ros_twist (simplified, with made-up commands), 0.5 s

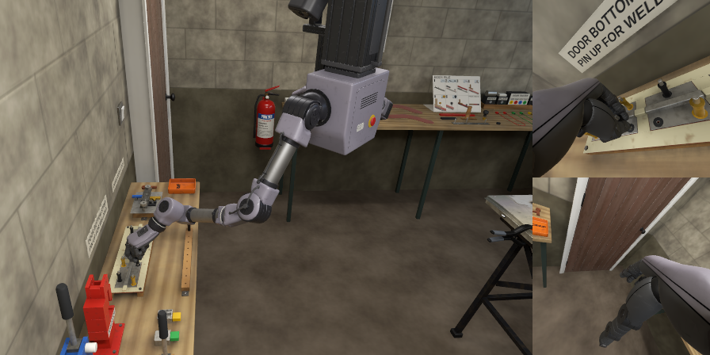R 455 -395 1216, 0 0 -100, 100 0 0, 96, tips 15 -12 123, 26 105 124, 5 106 125, -16 106 122, -40 102 103. L 419 633 909, 3 12 -99, -42 -90 -12, 1, tips 16 -39 123, 21 -55 125, 5 -55 125, -12 -43 56, -28 -40 51. Base. Camera -654 1324 1892, 53 -71 -46, -78 -62 5

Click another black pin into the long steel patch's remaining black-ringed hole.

right_twist: {linear: {x: 0.000, y: 0.000, z: 0.000}, angular: {x: 0.00, y: 0.00, z: 0.00}}
right_gripper: {position: 0.096}
right_thumb: {thumb_x: 0.000, thumb_y: 0.000, thumb_z: 0.000}
right_index: {index_x: 0.000, index_y: 0.000, index_z: 0.000}
right_middle: {middle_x: 0.000, middle_y: 0.000, middle_z: 0.000}
right_ring: {ring_x: 0.000, ring_y: 0.000, ring_z: 0.000}
right_little: {little_x: 0.000, little_y: 0.000, little_z: 0.000}
left_twist: {linear: {x: -0.008, y: -0.004, z: -0.023}, angular: {x: 0.00, y: 0.00, z: 0.00}}
left_gripper: {position: 0.000}
left_thumb: {thumb_x: 0.000, thumb_y: 0.000, thumb_z: 0.000}
left_index: {index_x: 0.000, index_y: 0.000, index_z: 0.000}
left_middle: {middle_x: 0.000, middle_y: 0.000, middle_z: 0.000}
left_ring: {ring_x: 0.000, ring_y: 0.000, ring_z: 0.000}
left_little: {little_x: 0.000, little_y: 0.000, little_z: 0.000}
cmd_vel: {linear: {x: 0.000, y: 0.000}, angular: {z: 0.000}}
